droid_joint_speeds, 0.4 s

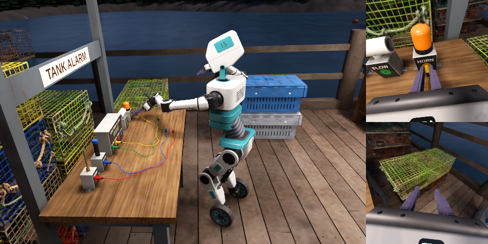R joints 43 77 -5 131 61 -94 -131, 479 -415 269, 79 -21 -58, -25 -97 0, 50. L joints 81 23 -91 66 -152 72 86, 756 252 53, 73 40 -56, 48 -88 0, 16. Torso joints 295. Base. Camera -648 1702 912, 48 -76 -43, -85 -52 -4

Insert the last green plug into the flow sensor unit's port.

[0.01, -0.01, -0.01, 0.00, 0.00, 0.00, 0.00, 0.61, 0.00, 0.00, 0.00, 0.00, 0.00, 0.00, 0.00, 0.57, 0.000, 0.000, 0.000, 0.000]
